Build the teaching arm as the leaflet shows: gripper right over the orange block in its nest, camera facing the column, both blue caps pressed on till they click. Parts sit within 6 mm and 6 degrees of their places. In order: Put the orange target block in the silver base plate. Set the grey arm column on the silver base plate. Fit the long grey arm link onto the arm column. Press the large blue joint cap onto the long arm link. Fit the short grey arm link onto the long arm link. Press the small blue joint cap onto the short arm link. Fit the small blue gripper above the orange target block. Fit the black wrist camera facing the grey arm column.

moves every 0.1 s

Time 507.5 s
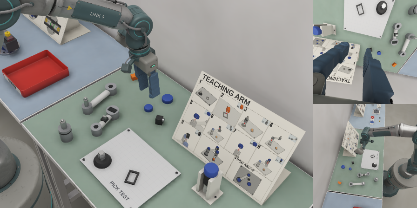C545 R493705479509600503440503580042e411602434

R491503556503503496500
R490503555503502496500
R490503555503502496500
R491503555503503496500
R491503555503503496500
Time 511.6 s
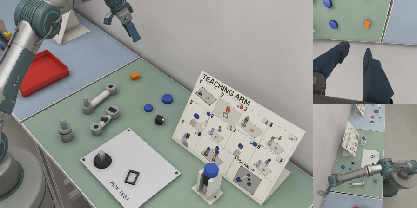C545 R478726583533593515456501590042e413649490

R500519499e501524502
R500517499e502523502
R500516498e501522502
R500515498e501522502
R500516498e501522502
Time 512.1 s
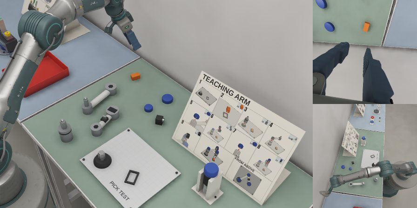C545 R478736583533593515456501590042e413659490

R500517498e501522502
R500517498e501522502
R500516499e501522502
R500515499e501522502
R499515498e501522502
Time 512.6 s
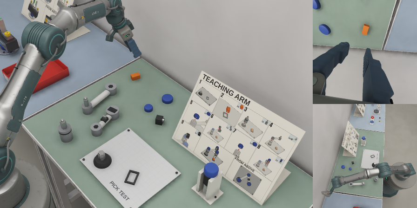C545 R478746584533593515456501590042e414669491

R499517498e501523501
R500518498e501523502
R500517499e501522502
R500515499e501521502
R500516498e501521502
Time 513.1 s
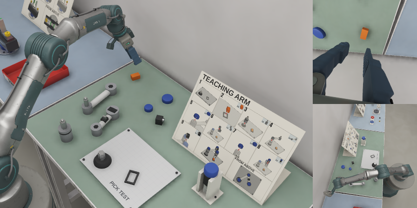C545 R478756584533593515456501590042e413679491

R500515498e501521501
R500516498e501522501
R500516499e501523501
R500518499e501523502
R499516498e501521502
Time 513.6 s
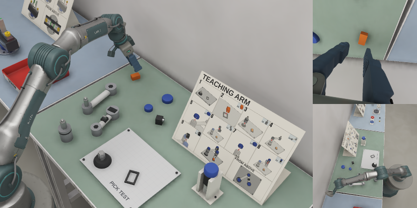C545 R478766583533593515456501590042e414689491

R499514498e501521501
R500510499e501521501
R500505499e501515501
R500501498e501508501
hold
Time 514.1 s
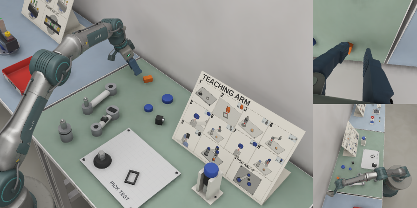C545 R478770583533593515456501590042e413695490

hold
hold
hold
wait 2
R507499497501501498500
R516499494502503496500
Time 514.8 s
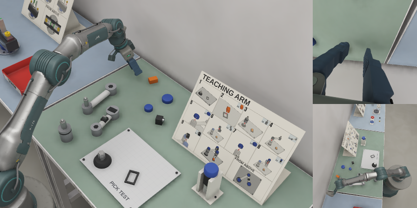C545 R479770583534593515457501590042e414695490

R527500490503505495500
R534500488503506493500
R534500488503505493500
R529500490503504494500
R520499493502503495500
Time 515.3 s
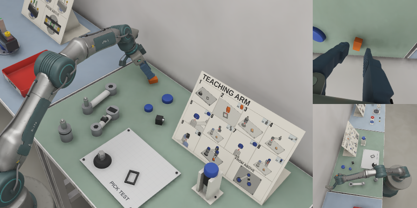C545 R496771578545588516465501594042e418695488

R512499495501502497500
hold
R501498498501501499500
hold
R500498499500500500500
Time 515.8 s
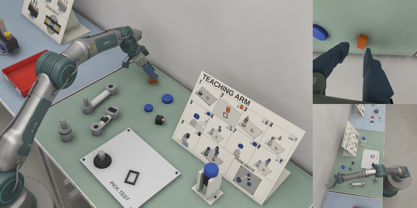C545 R499771577548586516468500595042e419695487

hold
hold
hold
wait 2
R501504499
R503509499
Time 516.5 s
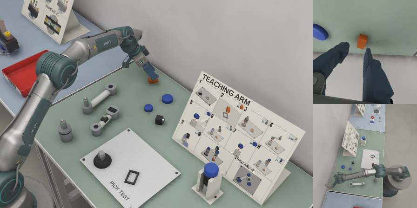C545 R499772577548587516468500595042e419696488

R505513499
R506514499
R505510499
R504505498
hold
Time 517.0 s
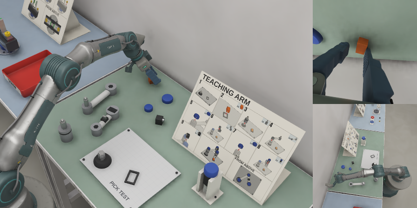C545 R502778577548587516468501595042e421700489

R500500498
hold
R500499498500500500460
R500499498500500500460
R500498498500500500460
R500498499500500500466
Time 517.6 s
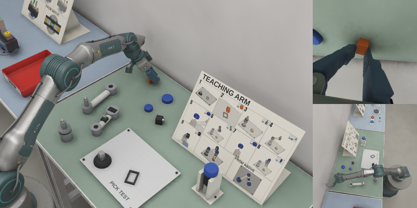C545 R502779577548587516468501595023e421700489

hold
hold
hold
hold
R499491497
R499483493500499500500
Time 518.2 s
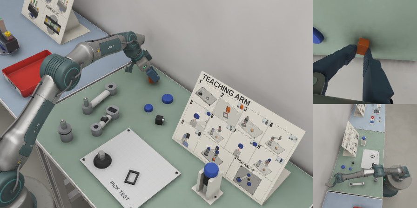C545 R502777577548587516467501595023e421699489

R496479478500496501500
R494480463500493502500
R492484451499491502500
R491492446499490502500
R491496445499490502500
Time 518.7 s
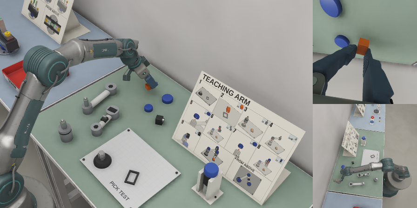C545 R498770554543587523453500588023e417679472

R492497445498490502500
R491497445498490502500
R491497445499490502500
R491496445499490502500
R491497445499489502500
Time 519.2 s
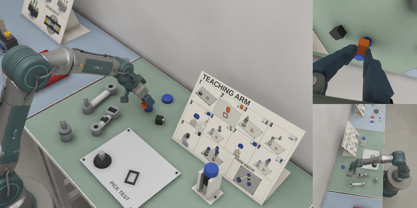C545 R493768524536589529436500577023e411664451

R491497446500489502500
R491497446500490501500
R490497446499490501500
R490497446499489500500
R491497446500489500500
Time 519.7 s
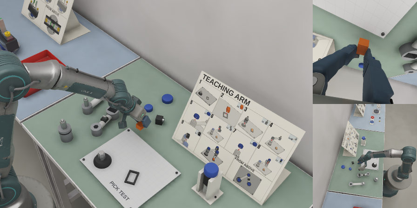C545 R488767495529589536422500562023e403656433

R491497445500489500500
R491497446500489500500
R491497446501489500500
R491497446501489500500
R491497446500490500500
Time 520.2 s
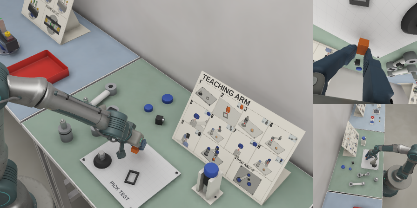C545 R483766465521587544411499545023e396653421

R491499448500490500500
R491501452500490499500
R493505460500492499500
R494508470500494500500
R496510483
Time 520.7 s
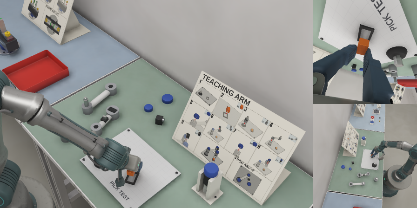C545 R480769443516586548405500532023e395653415

R498509493
R499505499
hold
hold
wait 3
R498499501
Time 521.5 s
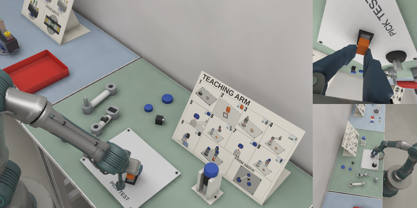C545 R480771443516587548405500532023e398653414

hold
hold
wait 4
R499500500
R499502500
R499504500
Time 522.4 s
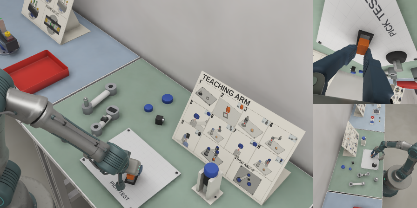C545 R479772443516587547405500532023e398653414

R499505500
R499505500499500499500
R499504500
R498504500
R498504500
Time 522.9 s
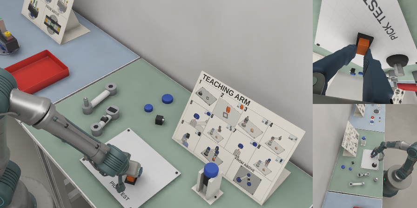C545 R480775443517587547405501532023e400654415

R499499500
hold
hold
hold
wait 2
R498496500
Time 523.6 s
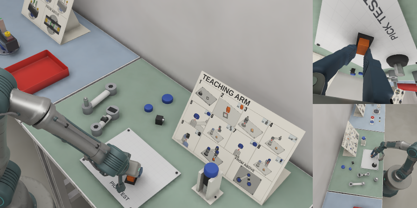C545 R480775443516587547405501532023e400654415

R498493500
hold
hold
hold
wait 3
R499500500
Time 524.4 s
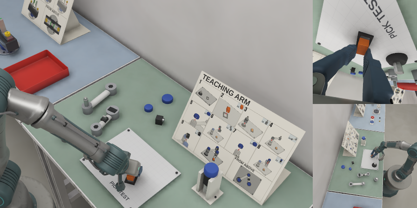C545 R479773443516587547405501532023e399653415

R499501500500501500500
R499503500
R499504500
R499504500
R499499500
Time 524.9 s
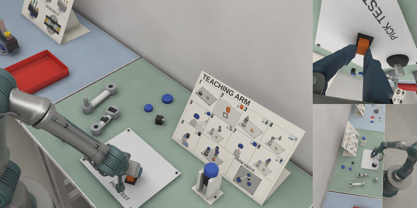C545 R480775443517587547405501533023e400654415

hold
hold
hold
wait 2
R498496500
R498493500
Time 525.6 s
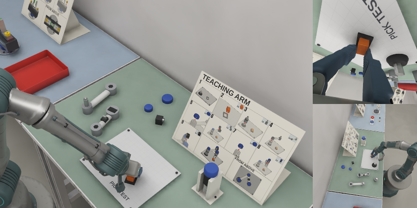C545 R479774443517587547405500533023e399654415

hold
hold
hold
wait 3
R499500500500500501500
R499501500
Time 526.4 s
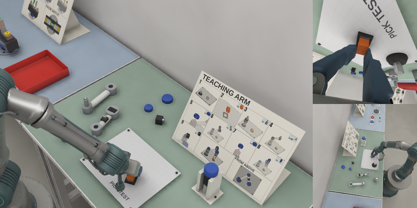C545 R479773443516587547405500533023e399654415

R499503500
R499504500
R499504500
R499499500
hold
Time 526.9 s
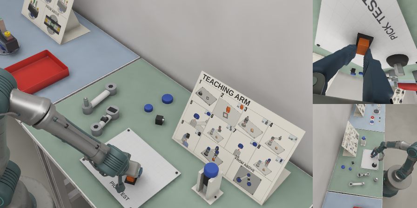C545 R480775443516587547405500533023e400654414

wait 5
R498499500
hold
R498501500
R498503501
R499503501
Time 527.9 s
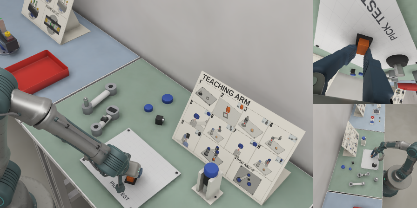C545 R479776443516587547405500533023e401654415

hold
hold
R499499500500500500513
hold
hold
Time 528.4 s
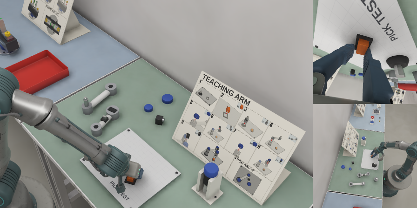C545 R479776443515587547405499533036e401654415

hold
hold
hold
R497493500
R495486501
R492474504500502500500
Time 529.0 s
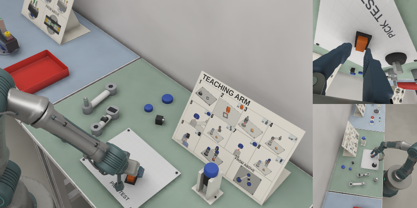C545 R478772443516587547406499533036e398653415

R489466507499504501500
R478465515497507502500
R468470522496511504533
R460479528496513504500
R458487530497514504500
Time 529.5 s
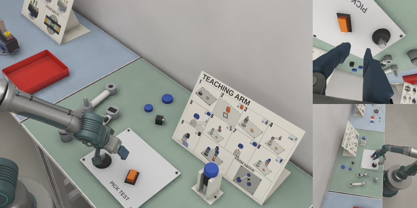C545 R463757454519591538414497550048e373650415

R457490530497515504500
R457491530497516504500
R456491530497516504500
R456492530497515504500
R457491530497515503500
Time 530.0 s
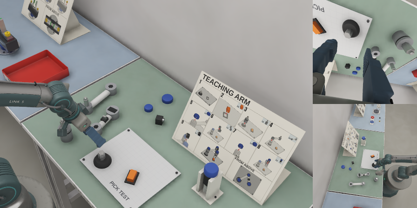C545 R440753471524594525433497574069e357653404

R457491531497516502500
R457491531498516502500
R457492531498516502500
R458493530498515502500
R461495528499514501500
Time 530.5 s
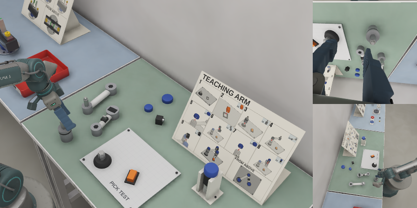C545 R417748488528595513459500591069e366652398

R469500524499512501500
R477505519499509501500
R488508512500505501500
R496508504
R500505500500500501500
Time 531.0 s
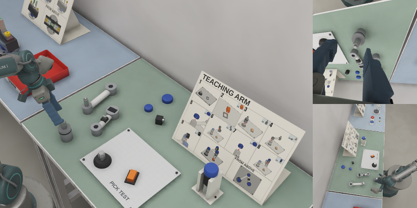C545 R410752496529595508470501595069e372651406

hold
hold
hold
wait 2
R500499498
hold
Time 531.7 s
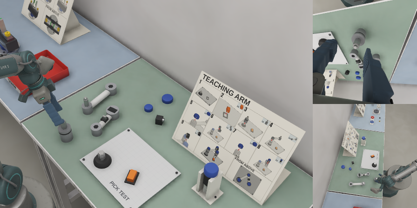C545 R410752496529595508470501595069e372651407

hold
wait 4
R500506499
R501513499
R502521499
R502527499
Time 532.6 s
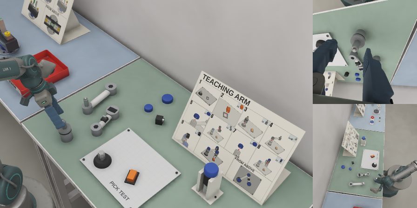C545 R410758496529595508470501595069e373651410

R502531499
R502530499501500500500
R502527499
R502523499
R502515498
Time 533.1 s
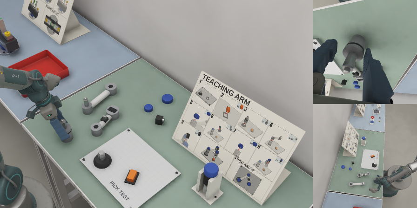C545 R412774496529595508470501595069e375651420

R502508497
R501502497
R500500498
R500499499
R500499499500500500460
R500499499500500500460
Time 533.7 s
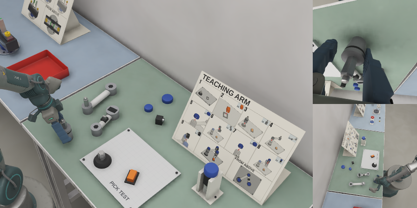C545 R412776495529595509470500595069e376651422

R500499499500500499460
R500499499500500499460
R499499499500500500460
R500499499500500500490
R500499499500500500490
R500499499500500500490
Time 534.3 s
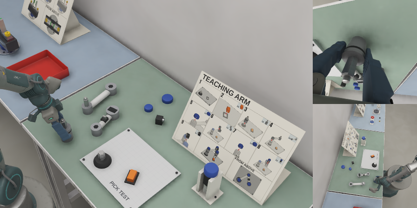C545 R413776495529595509470501595050e376651422

hold
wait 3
R499492499
R500484498
R506473494
R513466489500501500500
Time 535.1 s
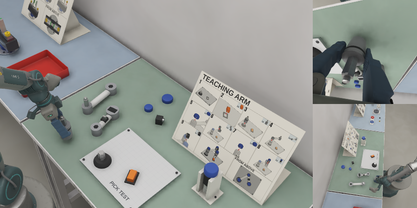C545 R414770494529595509470501595050e374650416

R523466481500502500500
R531472475500503500500
R536480471500503500500
R538486469499504499500
R539490468499504499500
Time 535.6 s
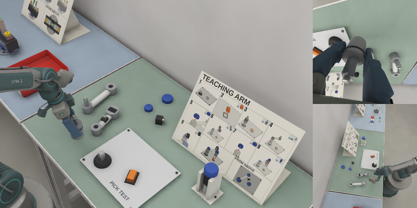C545 R430757481528596508474500597050e367651405

R539491469499503499500
R538493470499503498500
R534496472499503498500
R527501477499503499500
R521505483
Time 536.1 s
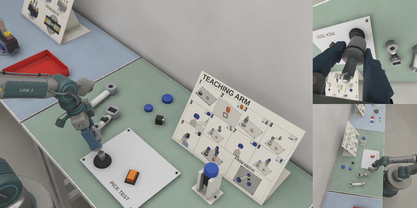C545 R449755466529595506479500598050e365651408

R512507490499501499500
R504507496
R500504499
hold
R499499499
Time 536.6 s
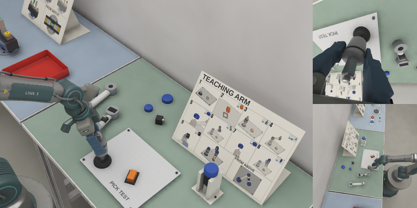C545 R453758463530595505480501598050e367651410

hold
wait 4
R499500500
R499502501
R499503502
R499504501
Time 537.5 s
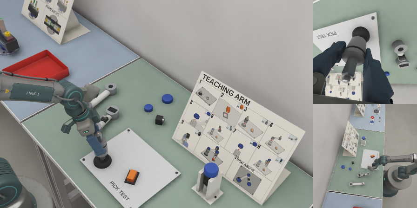C545 R453759464530595505480501598050e368651410

R499504500
R499504499
R499504499501500499500
R499505500
R499504500
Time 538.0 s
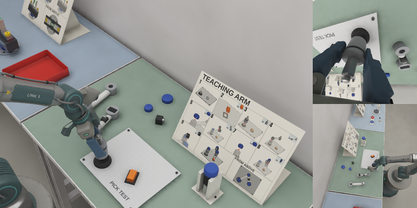C545 R452762464531595506480500598050e368651411

R499504500
R499504500
R499504500
R499504500
R499504500
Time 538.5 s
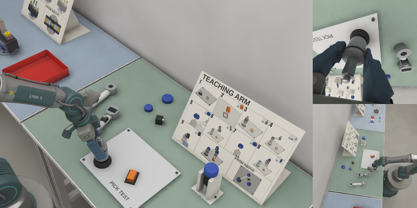C545 R452765464531595506480500598050e370651412

R499505500
R499505500
R499504500
R499504500
hold
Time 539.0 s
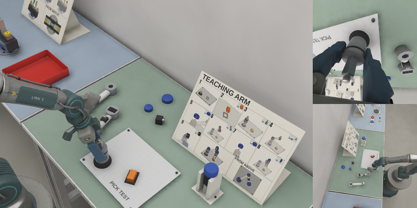C545 R452768464531595506480500598050e372650414

hold
R499499500
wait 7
R499498500500500500512
R499499500
hold
hold
hold
hold
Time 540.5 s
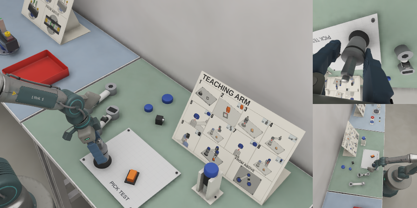C545 R452768464531595506480500598062e372650414

R499494501
R499488502
R499476502
R499464502
R499455507500499501500
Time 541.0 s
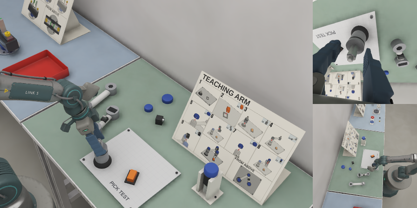C545 R452756465531595506480500598062e367651410

R499453515499498502500
R499464529498496503500
R498479542497495504507
R498496550497494504500
R498507552498493504500
